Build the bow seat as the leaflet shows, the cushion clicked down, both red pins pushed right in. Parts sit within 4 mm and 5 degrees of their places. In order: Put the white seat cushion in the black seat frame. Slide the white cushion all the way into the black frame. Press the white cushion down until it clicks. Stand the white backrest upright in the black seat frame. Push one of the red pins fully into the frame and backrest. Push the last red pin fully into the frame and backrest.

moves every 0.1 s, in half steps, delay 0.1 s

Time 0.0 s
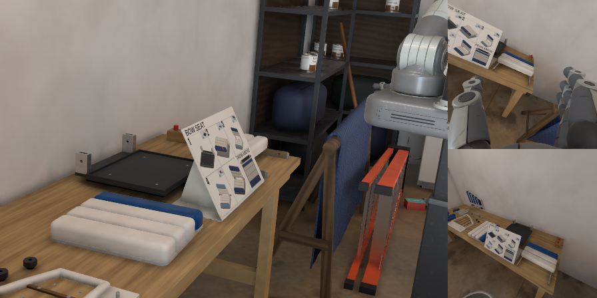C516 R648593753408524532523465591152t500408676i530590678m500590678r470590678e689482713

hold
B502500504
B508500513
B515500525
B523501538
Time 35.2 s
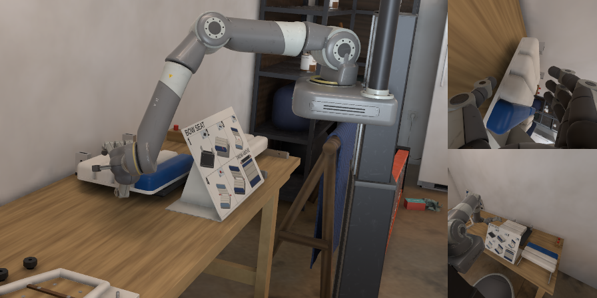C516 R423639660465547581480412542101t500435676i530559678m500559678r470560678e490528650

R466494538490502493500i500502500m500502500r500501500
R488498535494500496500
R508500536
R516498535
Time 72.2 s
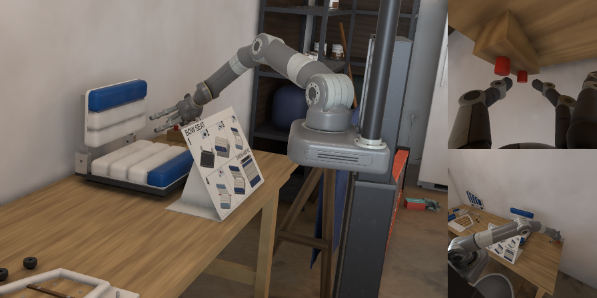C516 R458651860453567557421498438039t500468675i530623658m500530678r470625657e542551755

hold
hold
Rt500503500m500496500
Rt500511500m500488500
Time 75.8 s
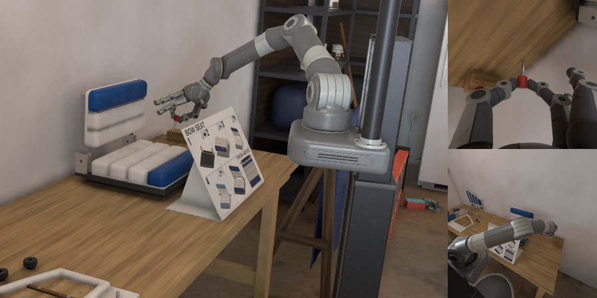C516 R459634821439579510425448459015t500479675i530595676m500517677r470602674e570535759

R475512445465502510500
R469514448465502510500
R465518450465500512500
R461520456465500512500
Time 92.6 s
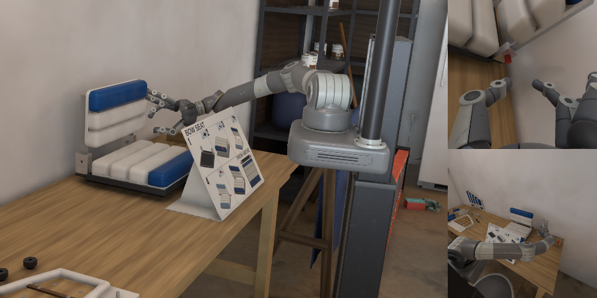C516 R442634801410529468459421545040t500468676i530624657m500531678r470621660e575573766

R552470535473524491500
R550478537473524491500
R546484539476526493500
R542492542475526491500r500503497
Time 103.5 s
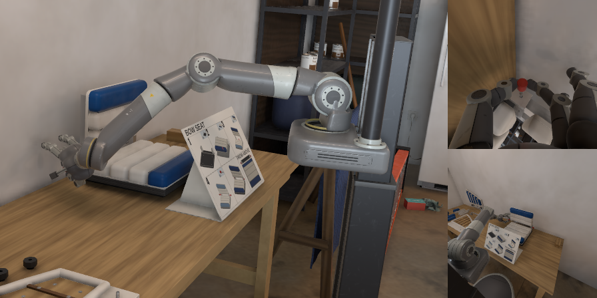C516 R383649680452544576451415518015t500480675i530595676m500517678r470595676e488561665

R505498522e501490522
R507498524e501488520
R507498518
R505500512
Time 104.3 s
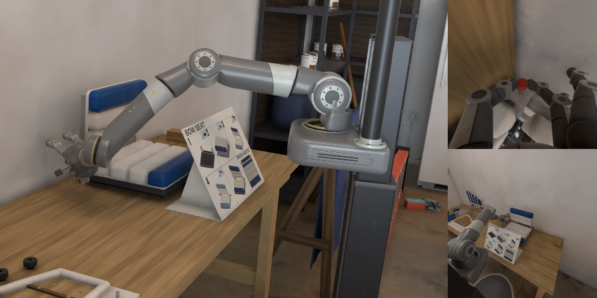C516 R385648687452544576451415518015t500480675i530595676m500517678r470595676e488558671

hold
hold
R505498512
R509500522
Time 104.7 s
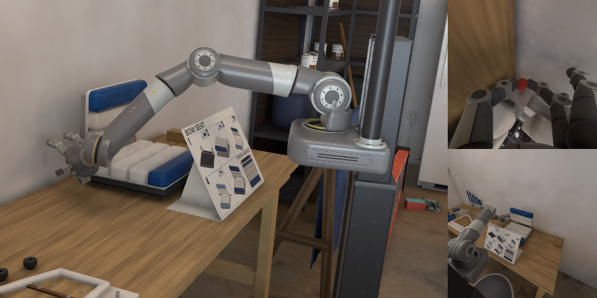C516 R385648687451544576451415518015t500480675i530595676m500517678r470595676e488558671

R510500530
R510500536
R510500536
R512500533
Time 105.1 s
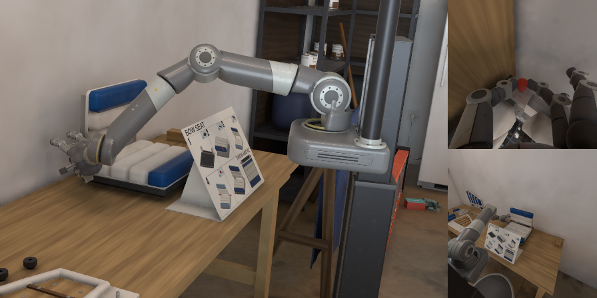C516 R387649692451544576451415518015t500480675i530595676m500517678r470595676e489555674

R510500530
R507500526
R507500526
R507500524
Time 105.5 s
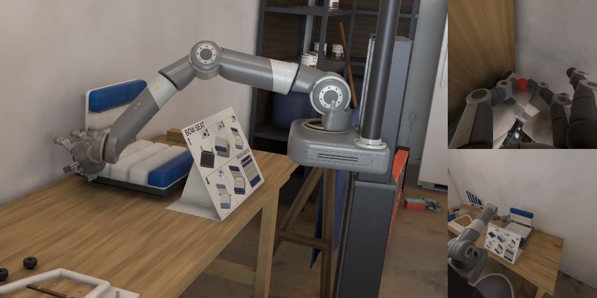C516 R389649696451544576451415518015t500480675i530595676m500517677r470595676e489553677

R505500520
R505500520
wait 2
R503498510
R500498504t500517493m500473487
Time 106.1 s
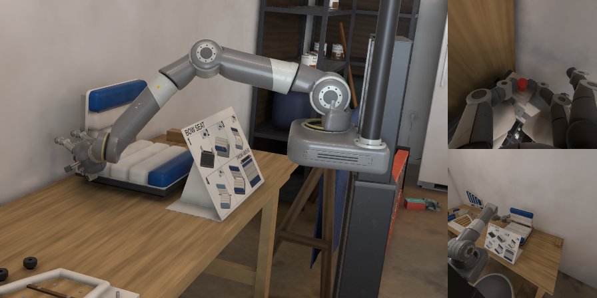C516 R389649696451544575451415518015t500480675i530595676m500517677r470595676e489553677

R500498502t500506498m500490497
Rt500499500m500501500
R500500504t500498500m500502500
R500500504t500497500m500503500
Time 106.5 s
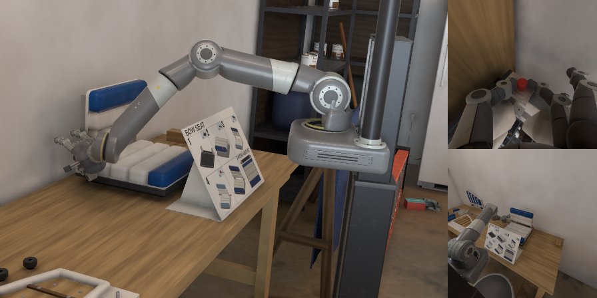C516 R389648696452544576451415518018t500478676i530595676m500519678r470595676e489553677

R500500500t500497500m500504500
Rt500494500i500514493m500506500r500513493
Ri500520489r500520489
Rt500497500i500519488
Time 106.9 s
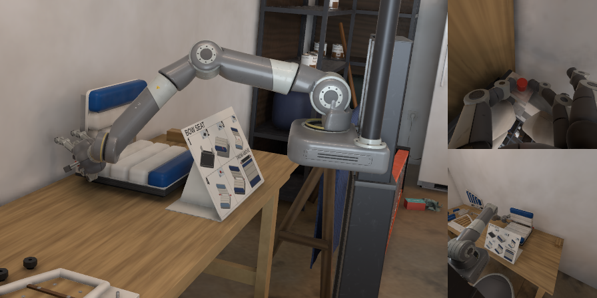C516 R389648696452544576451415518028t500473676i530603672m500524678r470602672e489553676

Ri500515489r500516489
Ri500511491r500511491
R500500502r500508493
Ri500504497r500505496
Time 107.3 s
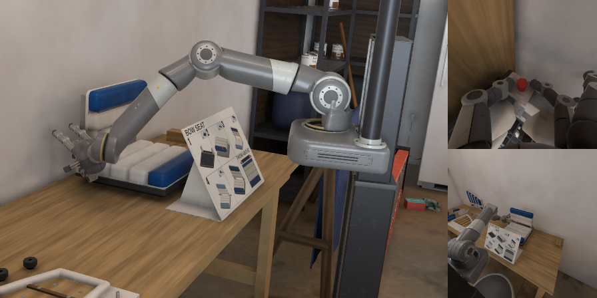C516 R389648696452544576451415518031t500472676i530622659m500526678r470621660e489553676

hold
hold
hold
R495500482t500497500m500503500
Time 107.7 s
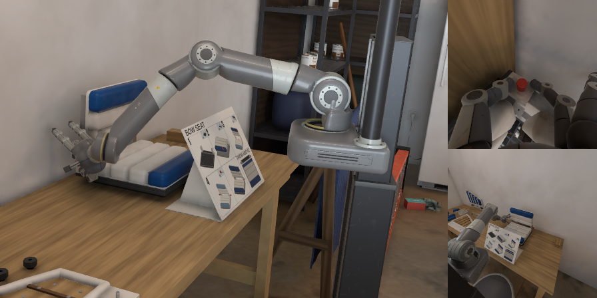C516 R389649696452544576451415518031t500472676i530625657m500526678r470625657e489553676

R488498463t500495500m500505500
R485496449t500487500m500512500
R487490447502498498500t500488500m500512500e496516472
R499466450e503488484
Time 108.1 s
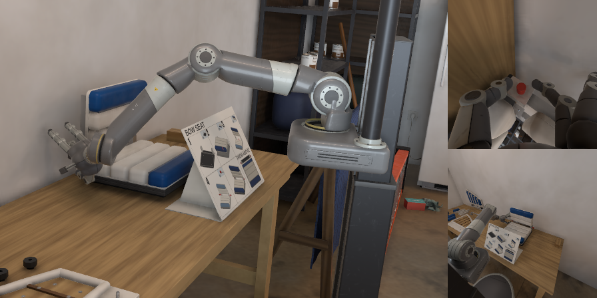C516 R386648688452544576450415517047t500464676i530624657m500534678r470625657e488557671

R513442453
R522426457
R524426459
R520438467t500499500
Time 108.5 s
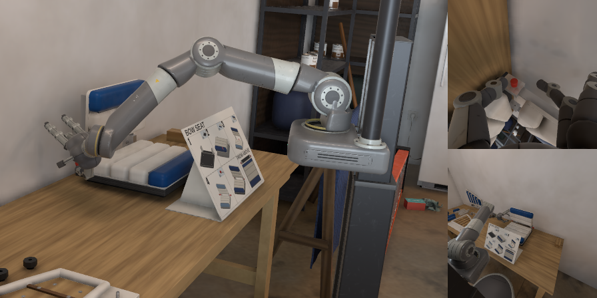C516 R389635678451543576450415516059t500458676i530624657m500540678r470625657e491545668

R517454477
R509476487
hold
hold
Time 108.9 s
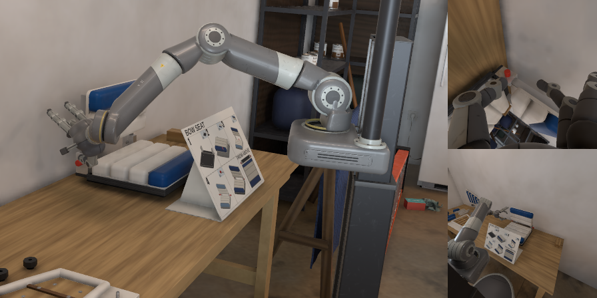C516 R392627673451543576450415517060t500458676i530624657m500540678r470625657e493540667

hold
hold
hold
hold
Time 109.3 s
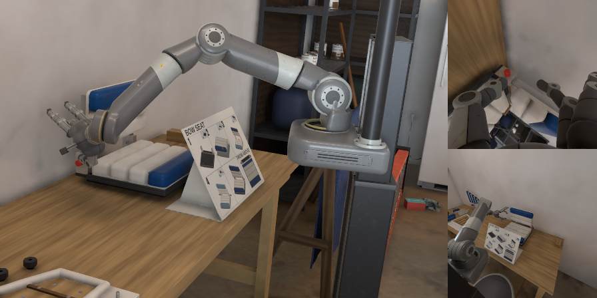C516 R392627673451543576450415517060t500458676i530624657m500540678r470625657e493540667

hold
hold
hold
hold
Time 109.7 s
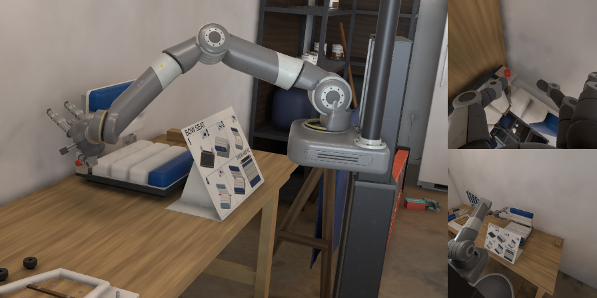C516 R392627673451543576450415517060t500458676i530624657m500540678r470625657e493540667

hold
hold
hold
hold
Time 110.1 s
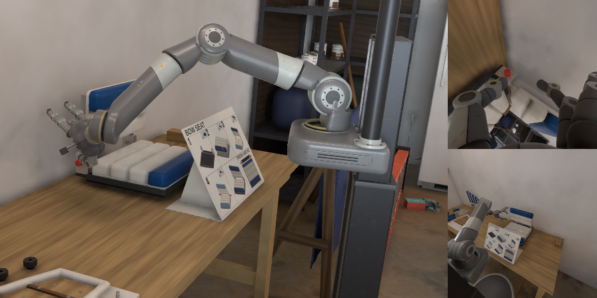C516 R392627673451543576450415517060t500458676i530624657m500540678r470625657e493540667

done
